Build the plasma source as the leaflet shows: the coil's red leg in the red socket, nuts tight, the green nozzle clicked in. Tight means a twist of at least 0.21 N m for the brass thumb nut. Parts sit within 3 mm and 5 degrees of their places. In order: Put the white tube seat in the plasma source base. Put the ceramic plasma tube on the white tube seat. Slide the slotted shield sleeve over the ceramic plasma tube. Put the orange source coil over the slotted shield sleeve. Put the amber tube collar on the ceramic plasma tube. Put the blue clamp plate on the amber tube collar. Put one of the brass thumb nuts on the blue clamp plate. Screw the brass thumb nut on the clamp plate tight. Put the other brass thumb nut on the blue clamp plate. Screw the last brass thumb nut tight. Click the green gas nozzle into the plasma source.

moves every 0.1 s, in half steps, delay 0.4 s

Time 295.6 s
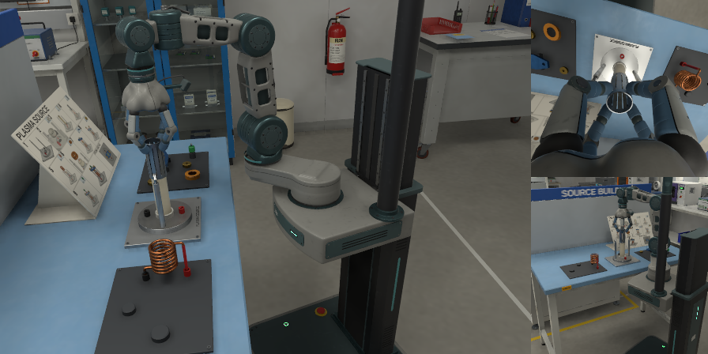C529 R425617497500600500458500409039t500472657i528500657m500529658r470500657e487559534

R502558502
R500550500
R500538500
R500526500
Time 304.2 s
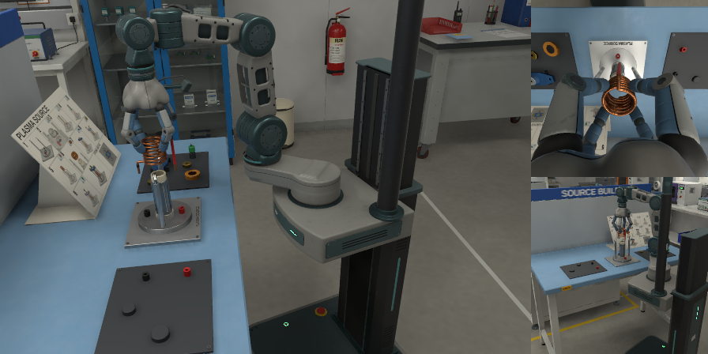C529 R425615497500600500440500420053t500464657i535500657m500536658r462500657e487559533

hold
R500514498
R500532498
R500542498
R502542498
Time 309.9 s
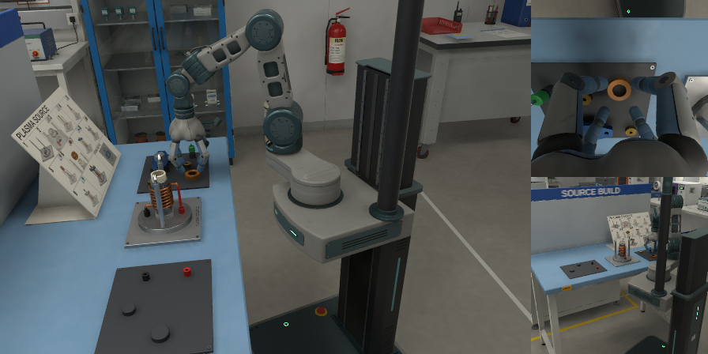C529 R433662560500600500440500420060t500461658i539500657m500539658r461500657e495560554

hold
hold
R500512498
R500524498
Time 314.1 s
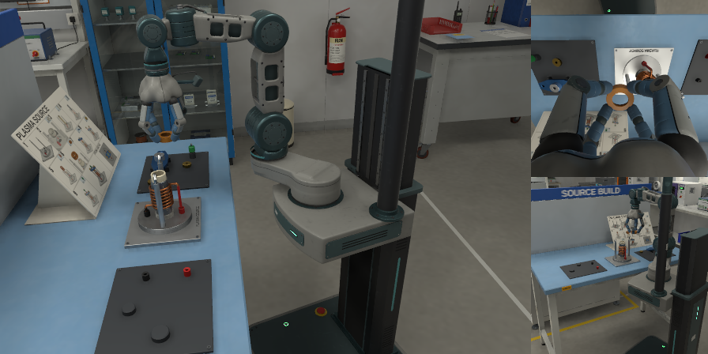C529 R428617517500600500440500420043t500471657i531500657m500532658r469500657e496559543

R500518486
hold
R500500500
hold
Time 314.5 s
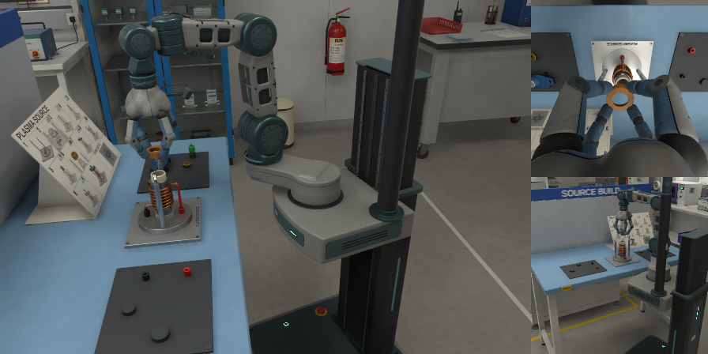C529 R425620499500600500440501420043t500471657i531500657m500532658r469500657e488559535

hold
R500520502t500508497i488501495
R500538502
R500544502
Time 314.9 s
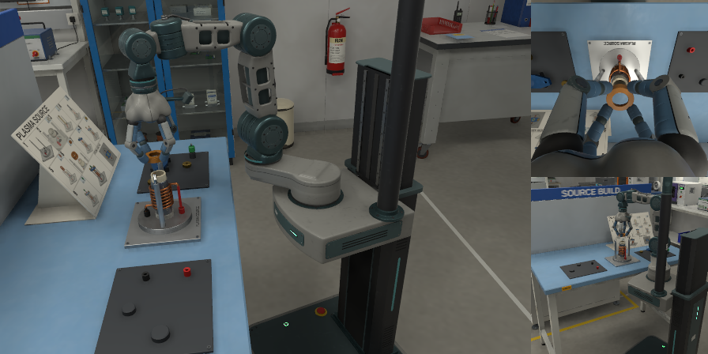C529 R425622498500600500440500420043t500471657i531500657m500532658r469500657e487559534

R500540500
R500532500
R500522500
R500518500
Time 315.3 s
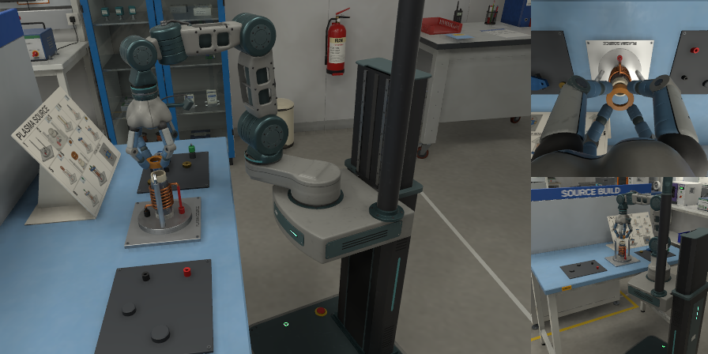C529 R425627498500600500440500420043t500471657i531500657m500532658r469500657e487559534

R502518500i488501496r512501496
hold
hold
R500502502
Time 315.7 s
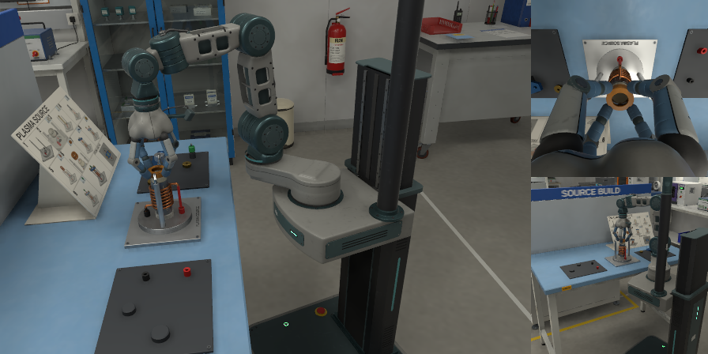C529 R425633498500600500440500420043t500471657i531500657m500532658r469500657e487559534

hold
hold
Rt500504499i494501498m500493498r506501498
Rt500499500i499500500m500499500r499500500
Rt500498500i502500500m500502500r498500500
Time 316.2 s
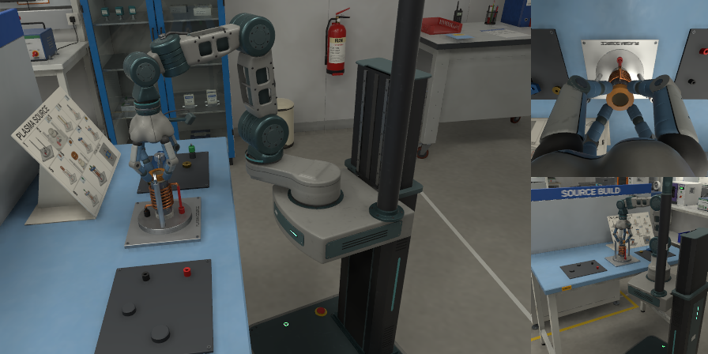C529 R425635498500600500440500420043t500471657i531500657m500532658r469500657e487559534

Rt500496500i504500500m500504500r496500500
Rt500491500i508500500m500508500r492500500
Ri508500500m500508500r493500500
Ri504500500m500503500r496500500
hold
R500488500
R500468500
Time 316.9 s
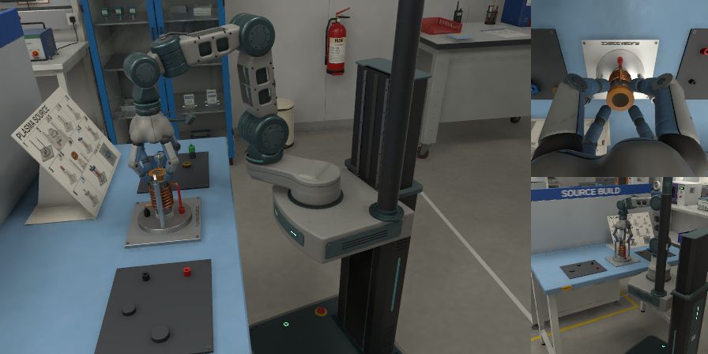C529 R425635498500600500440500420056t500463658i537500657m500538658r463500657e487559534

R496444512t500505500i495500500m500494500r505500500
R491428534
R481436562t500505500i495500500m500494500r505500500
R476462588t500501500i499500500m500498500r501500500e500502526
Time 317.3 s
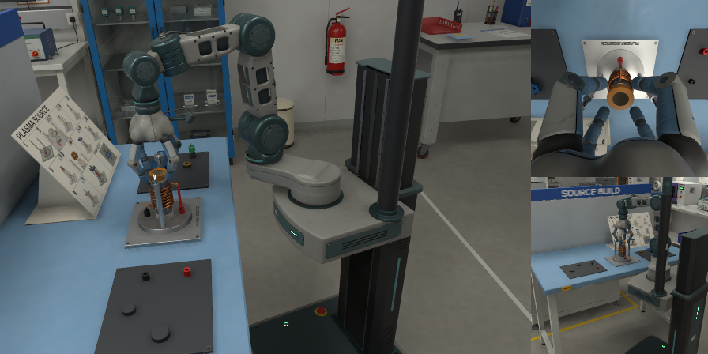C529 R425634498500600500440500420061t500460657i540500658m500540658r461500657e487559534

R470488605t500505499i492500498m500492498r507500498e499502532
R470506611t500502500i497500500m500498500r502500500
R470520609t500504499i494500498m500493498r506500498
R470532605t500499501i501500501m500501501r498500501
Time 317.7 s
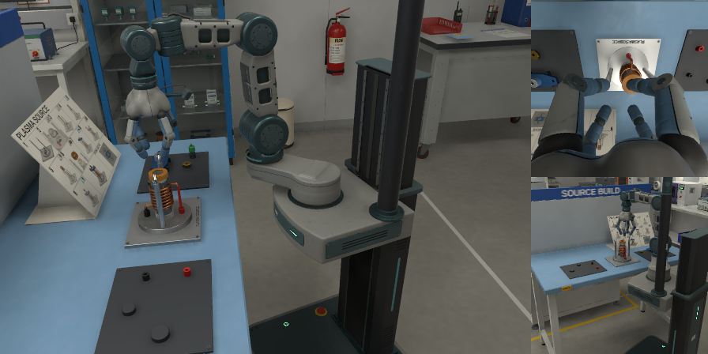C529 R423621507500600500440500420050t500465657i535500657m500534658r465500657e488559536

R472540603t500500501r499500501
R474548598
R474554596m500502500
R472558595
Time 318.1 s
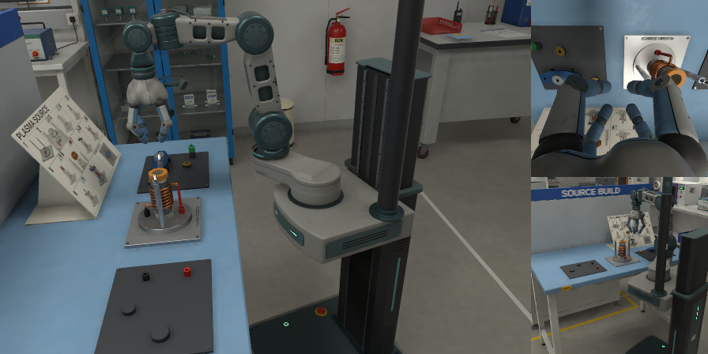C529 R417623530500600500440500420042t500469657i530500656m500529657r470500656e487559542

R474560594
R474562592
R476562588
R475562584
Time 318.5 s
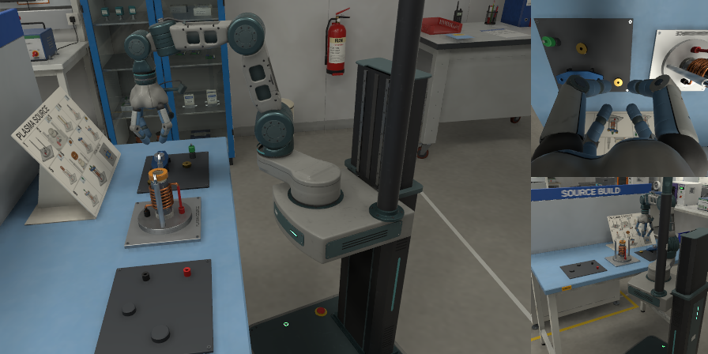C529 R411633551501600499440500420044t500468658i532500658m500532658r468500657e483561548

R481556566
R487546544
R492530522
hold
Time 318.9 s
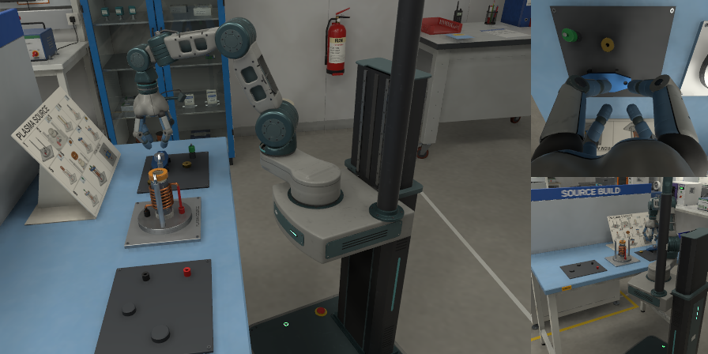C529 R406646570501600499440500420045t500468658i532500658m500532657r468500658e475565555

hold
R500500498
hold
hold
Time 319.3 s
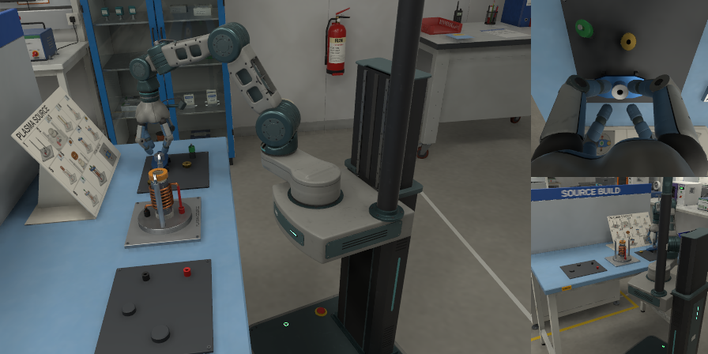C529 R403654578500600500440500420045t500468658i532500658m500532657r468500658e470568560

hold
R502500498
hold
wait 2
R500514500
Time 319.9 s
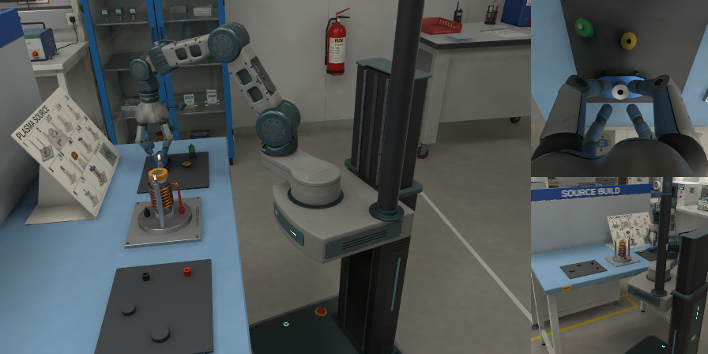C529 R403654578500600500440500420045t500468658i532500658m500532657r468500658e470568559

R500528498e496508508
R500534498
R502528500
R500518500
hold
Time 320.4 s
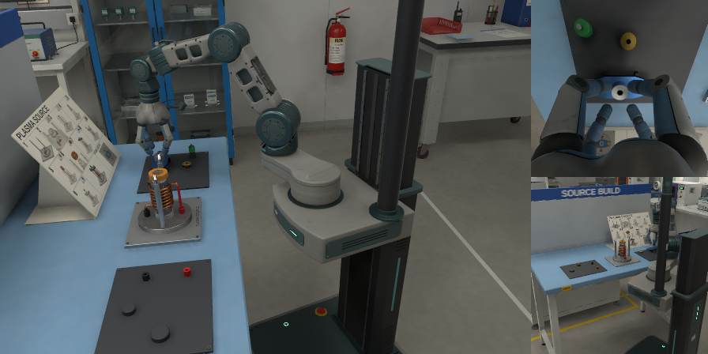C529 R404655578500600500440500420045t500468658i532500658m500532657r468500658e470568559

hold
Rt500506499i495500500m500495500r505500500
hold
Rt500506500i495500500m500495500r505500500
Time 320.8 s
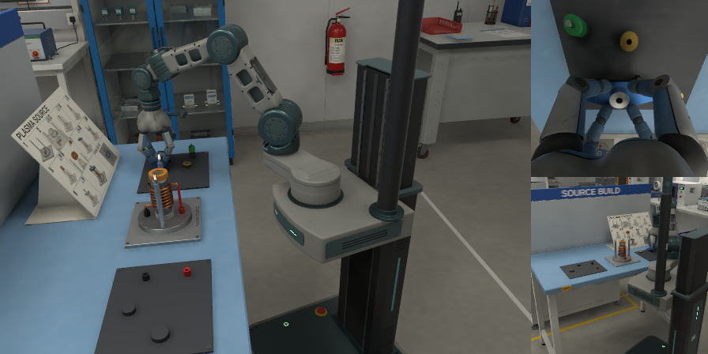C529 R404661578500600500440500420045t500468658i532500658m500532657r468500658e469570561

Rt500505500i495500500m500495500r505500500
Rt500505500i495500500m500495500r505500500
Rt500499500i495500500m500495500r505500500
Rt500503498i495500498m500496498r504500498
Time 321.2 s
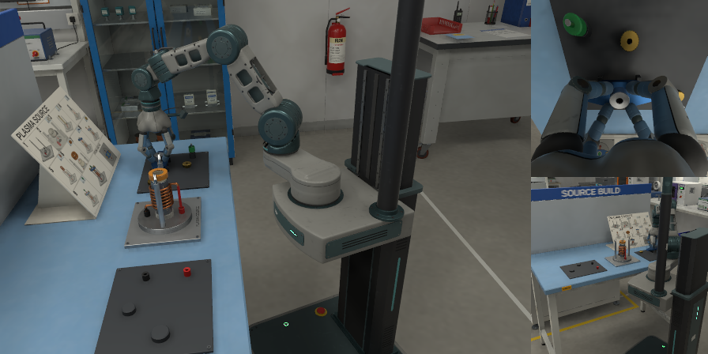C529 R404661578500600500440500420036t500473657i528500658m500528657r472500658e469570561

Rt500510496i487500494m500487494r512500494
Rt500515493i479500489m500480489r520500489
Rt500516493i477500488m500477489r522500489
Rm500478489r522500489
hold
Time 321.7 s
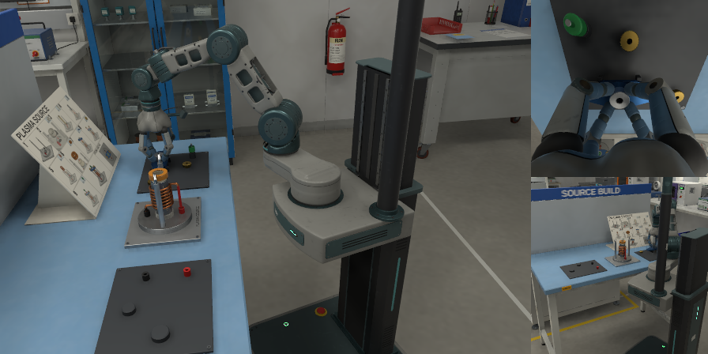C529 R404661578500600500440500420031t500475657i525500658m500525658r475500658e469570561

hold
R500480498
R502460494
R508440476
R513430454
R517428434
R521430426
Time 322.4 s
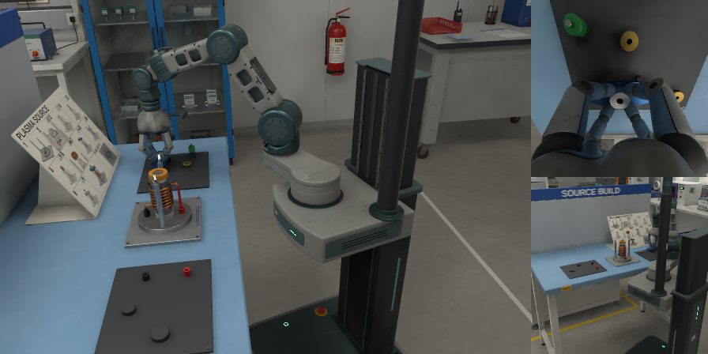C529 R404660578500600500440500420028t500477657i523500657m500524657r476500657e469570561

R521432422
R521430422
R523432420
R523432422
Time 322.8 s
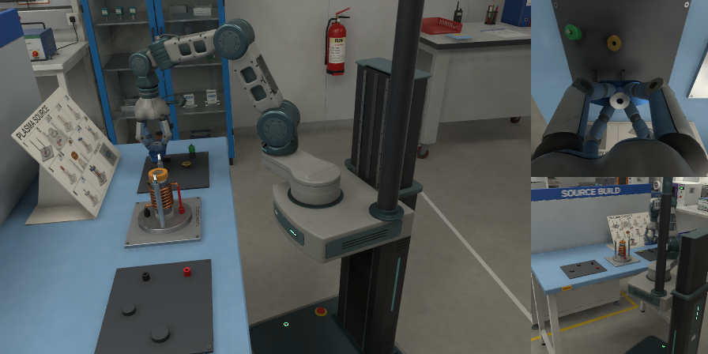C529 R406647569500600500440500420028t500477657i523500657m500524657r476500657e475565556

R523434422
R521436420
R521440416
R522446412
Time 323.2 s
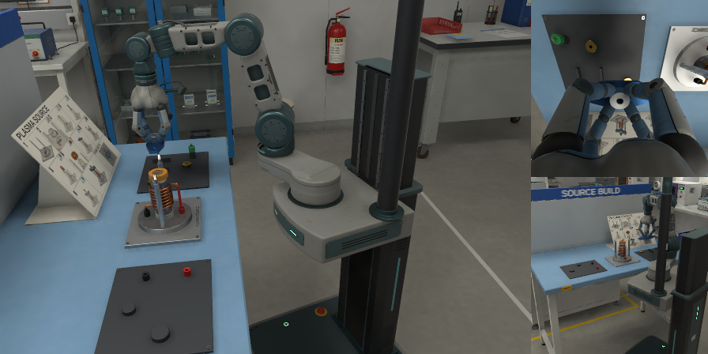C529 R410632553499600500440500420028t500477657i523500657m500524657r476500657e482561549

R526456408
R526466406
R526480402
R526492400e496502480
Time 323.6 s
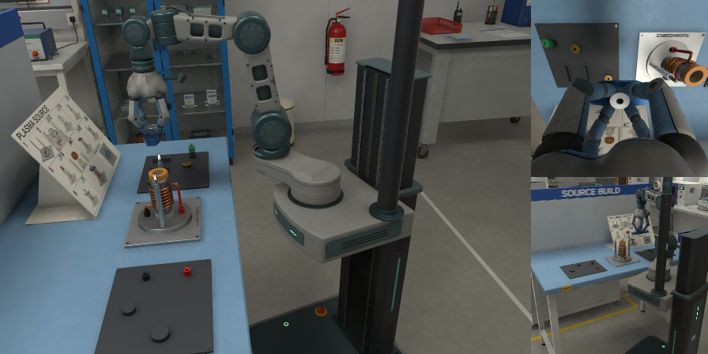C529 R415619536499600500440500420028t500477657i523500657m500524657r476500657e487559543

R526504404
R523512418
R515520442
R509522466
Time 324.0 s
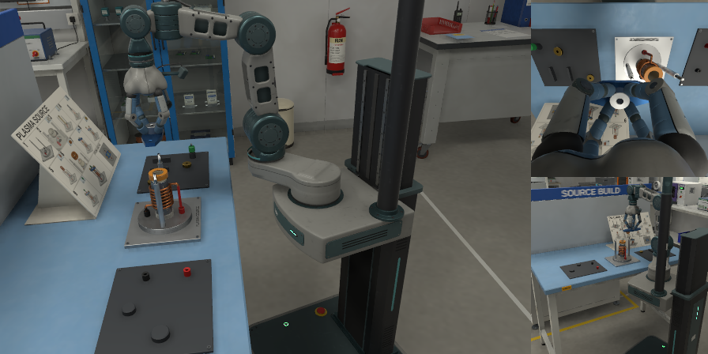C529 R420612516500600500440500420028t500477657i523500657m500524657r476500657e488559538

R504512488
hold
R500498500
hold
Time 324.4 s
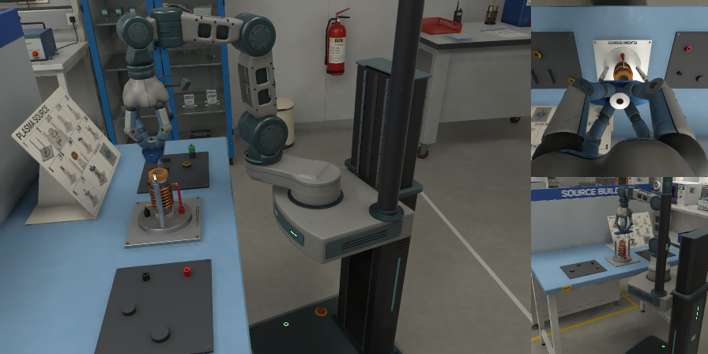C529 R425615499500600500440500420028t500477657i523500657m500524657r476500657e487559534

hold
R500514502
R500528502
R500528502
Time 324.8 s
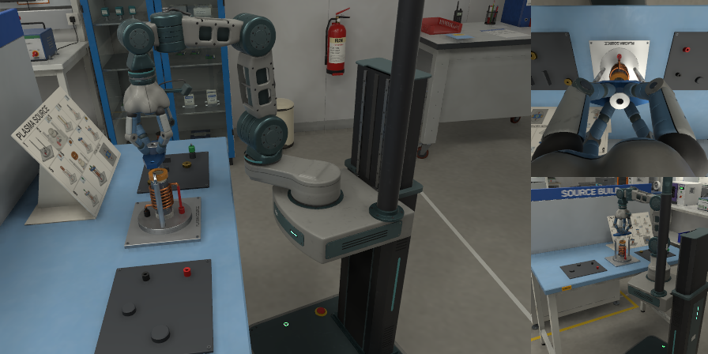C529 R425617497500600500440500420028t500477657i523500657m500524657r476500657e487559534

R500520500
R500518500
R500518500
R500518500
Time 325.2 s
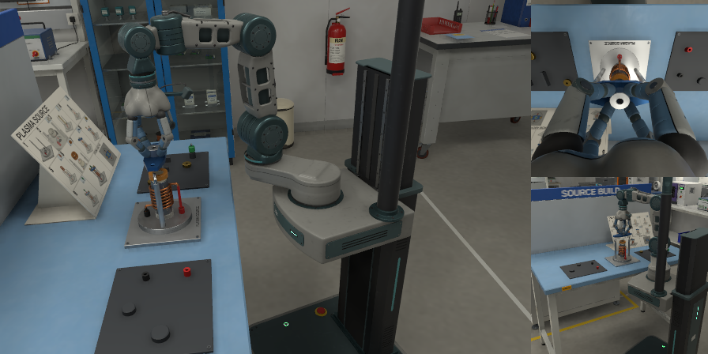C529 R425620498500600500440500420028t500477657i523500657m500524657r476500657e487559534

R500520500
R500520502
R500518502
hold
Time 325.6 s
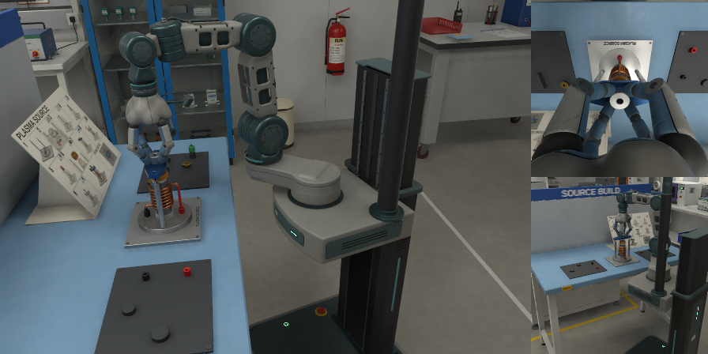C529 R425624498500600500440500420028t500477657i523500657m500524657r476500657e487559534

R500502500
hold
hold
R500502500t500507497i488500495m500488495r511500495
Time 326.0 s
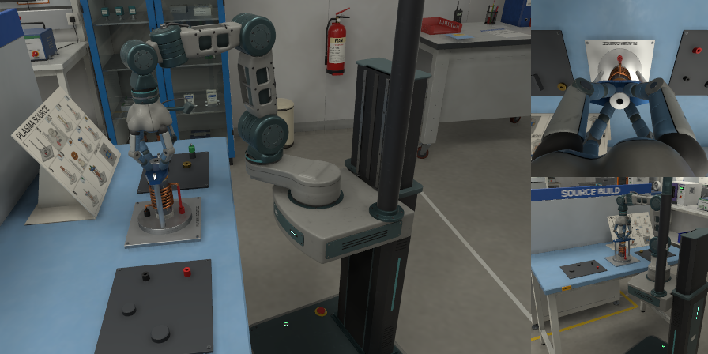C529 R425629498500600500440500420028t500477657i523500657m500524657r476500657e487559534

Rt500500499i501500500m500499500r501500500
Rt500498500i502500500m500502500r498500500
Rt500496500i504500500m500504500r496500500
Rt500493501i507500500m500507500r493500500
Rt500493500i507500500m500507500r493500500
Rt500496500i504500500m500504500r496500500
Rm500501500
R500490500
